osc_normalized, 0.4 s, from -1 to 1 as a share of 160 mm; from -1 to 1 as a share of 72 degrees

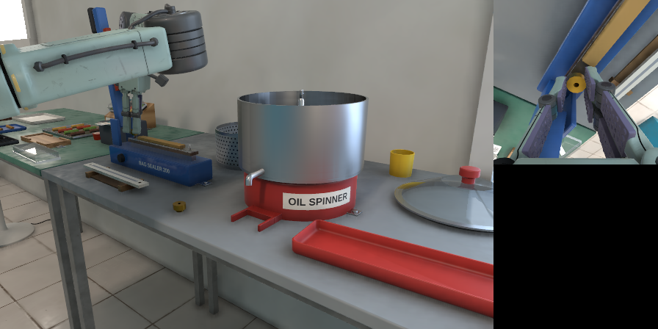R 700 268 867, -7 10 -99, -83 -56 0, 22. Base. Camera 146 -601 1048, 73 63 -29, 65 -76 -2

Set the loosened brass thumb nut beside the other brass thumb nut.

[0.004, 0.000, 0.012, -0.004, -0.002, 0.180, 0.99, 0.000, 0.000, 0.000]
